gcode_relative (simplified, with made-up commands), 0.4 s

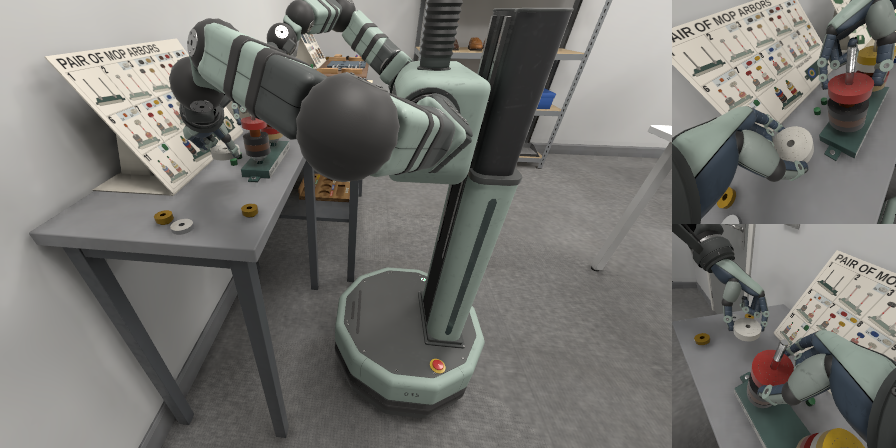R 446 56 947, -21 45 -87, 90 43 1, 34, tips 14 9 105, 12 72 106, 6 38 52, -8 36 47. L 470 178 918, -20 -45 -87, -91 41 0, 30, tips 12 -11 104, 12 -70 105, 5 -37 53, -8 -36 46. Base. Camera 177 740 1150, 9 -81 -57, -99 -11 0

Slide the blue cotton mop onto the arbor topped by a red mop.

T1 G91 G1 X3.5 Y-58.9 Z34.5 A0.0 B0.0 C0.0 S56.2
T1 M100 (thumb) -0.7 -12.8 -0.2
T1 M100 (index) -0.1 10.9 -1.0
T1 M100 (middle) 0.0 -0.5 6.8
T1 M100 (ring) 0.0 -2.5 6.5
T2 G91 G1 X-2.8 Y-45.8 Z73.6 A0.0 B0.0 C0.0 S15.3
